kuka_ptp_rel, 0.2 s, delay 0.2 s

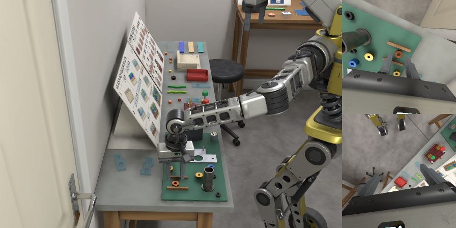R joints 132 7 -91 84 -49 97 -101, 339 36 363, 0 0 -100, 0 100 0, 110. L joints 69 101 -89 66 102 -74 -81, 228 699 48, 0 0 -100, 70 72 0, 34. Torso joints 418. Camera -366 1484 889, 53 -67 -52, -78 -62 1

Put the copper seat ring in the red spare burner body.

R: PTP_REL {A1 0.02, A2 0.09, A3 0.02, A4 0.11, A5 0.01, A6 -0.02, A7 0.03}
L: PTP_REL {A1 -0.84, A2 -0.66, A3 -1.97, A4 -0.44, A5 1.44, A6 2.48, A7 -0.40}
